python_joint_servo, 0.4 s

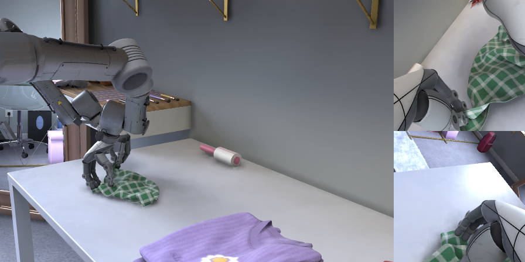R joints 91 5 -118 60 -40 39 107, 550 175 24, 13 -22 -97, -46 85 -26, 48, tips 13 19 134, 24 83 135, 6 83 135, -11 84 132. L joints 74 68 -117 95 16 1 68, 668 299 39, 2 -2 -100, -69 73 -3, 0, tips 18 -47 134, 27 -55 136, 5 -48 134, -11 -51 131. Torso joints 712. Base. Camera -36 -1208 588, 55 80 -26, 82 -57 0
right.servo_j([1.596, 0.088, -2.065, 1.056, -0.697, 0.674, 1.872])
right.gripper.move(0.048)
right.move_thumb(0.013, 0.019, 0.134)
right.move_index(0.024, 0.083, 0.135)
right.move_middle(0.006, 0.083, 0.135)
right.move_ring(-0.011, 0.084, 0.132)
left.servo_j([1.285, 1.180, -2.043, 1.665, 0.283, 0.024, 1.187])
left.gripper.move(0.000)
left.move_thumb(0.018, -0.047, 0.134)
left.move_index(0.027, -0.055, 0.136)
left.move_middle(0.005, -0.048, 0.134)
left.move_ring(-0.011, -0.051, 0.131)
torso.move(0.712)
base.move(0.000, 0.000, 0.000)

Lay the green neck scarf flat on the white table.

right.servo_j([1.422, 0.123, -1.742, 1.001, -1.139, 0.871, 2.023])
right.gripper.move(0.049)
right.move_index(0.025, 0.085, 0.136)
left.servo_j([1.287, 1.180, -2.044, 1.665, 0.284, 0.026, 1.188])
left.move_thumb(0.023, -0.085, 0.111)
left.move_index(0.018, -0.028, 0.122)
left.move_middle(0.005, -0.039, 0.128)
